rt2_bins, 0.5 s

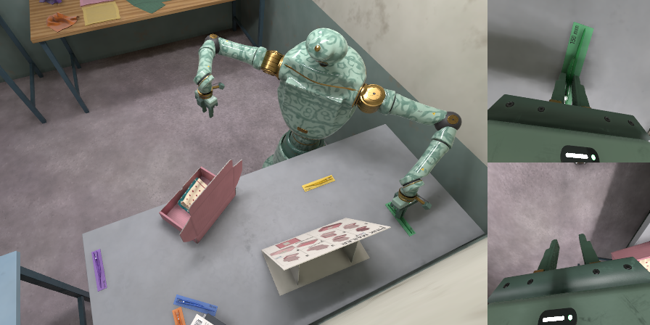R 395 -430 983, 0 -1 -100, 25 97 -1, 39. L 359 579 818, 17 25 -95, 83 -56 0, 13. Base. Camera 1171 205 2039, -48 -26 -84, -50 87 1

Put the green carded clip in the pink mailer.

0 128 128 128 128 128 128 165 123 121 157 128 129 128 230 128 128 128
